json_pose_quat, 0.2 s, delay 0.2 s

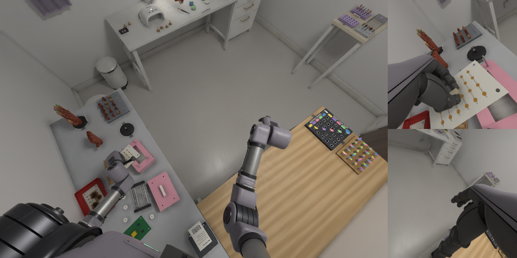R 597 -185 315, 0 0 -100, 100 0 0, 96, tips 15 -12 123, 26 105 124, 5 106 125, -16 106 122, -40 102 103. L 204 461 157, 2 3 -100, -36 -93 -4, 9, tips 15 -34 124, 21 -59 125, 5 -58 124, -12 -43 56, -28 -40 51. Base. Camera 212 21 1052, 34 14 -93, 38 -93 0
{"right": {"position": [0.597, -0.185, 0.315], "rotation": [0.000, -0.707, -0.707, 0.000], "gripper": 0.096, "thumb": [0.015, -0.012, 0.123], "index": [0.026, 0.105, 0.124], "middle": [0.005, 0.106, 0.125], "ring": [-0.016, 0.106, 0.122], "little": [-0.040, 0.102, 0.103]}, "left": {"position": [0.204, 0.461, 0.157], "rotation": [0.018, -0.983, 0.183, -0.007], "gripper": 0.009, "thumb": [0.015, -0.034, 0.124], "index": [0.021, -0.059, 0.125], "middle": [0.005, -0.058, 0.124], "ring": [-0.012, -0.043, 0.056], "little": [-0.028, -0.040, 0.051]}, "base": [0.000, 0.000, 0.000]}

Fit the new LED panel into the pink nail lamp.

{"left": {"position": [0.216, 0.456, 0.157], "rotation": [0.015, -0.944, 0.331, -0.006], "gripper": 0.000, "thumb": [0.017, -0.048, 0.119], "index": [0.021, -0.052, 0.123], "middle": [0.005, -0.050, 0.121]}}
